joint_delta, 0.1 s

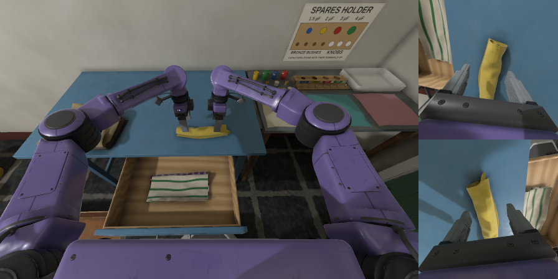R joints 93 10 79 57 -41 -103 -15, 582 -33 874, -14 7 -99, -99 -5 14, 74. L joints 90 23 85 67 -45 -107 -15, 581 103 875, -14 -8 -99, 99 -4 -13, 74. Torso joints 694. Base. Head 0 55. Camera 122 0 1400, 57 0 -82, 0 -100 0

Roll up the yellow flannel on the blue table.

R503468487459523473527500 L509473484471518480534500 B500500500
